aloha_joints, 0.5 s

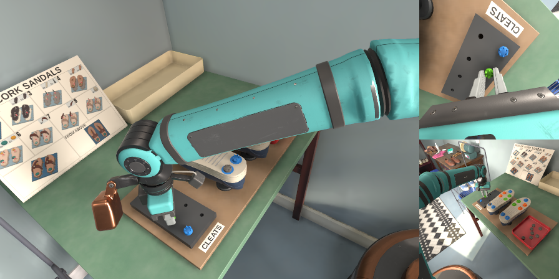R joints -39 18 93 0 69 -18, 644 479 52, 0 0 -100, -84 54 0, 19. Camera 280 603 610, 59 -44 -67, -67 -74 -10
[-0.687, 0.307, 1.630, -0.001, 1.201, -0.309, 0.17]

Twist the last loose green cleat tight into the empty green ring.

[-0.627, 0.258, 1.535, 0.000, 1.344, -0.390, 0.00]
